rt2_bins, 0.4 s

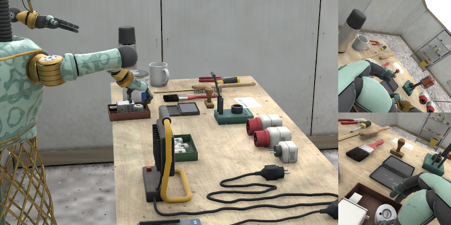R 507 -129 64, 25 32 -91, 72 -69 -5, 43, tips 13 11 104, 18 67 105, 4 67 105. L 369 79 342, -1 -99 -11, -95 -3 32, 81, tips 13 10 103, 18 -89 104, 3 -89 105. Camera -959 -1463 718, 73 59 -33, 63 -78 -2

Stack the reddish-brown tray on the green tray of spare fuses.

0 125 129 137 139 145 76 118 128 128 128 128 128 128 128 128 128 128 128 128 128 128 128 0 128 128 128 128 128 128 128 128 128
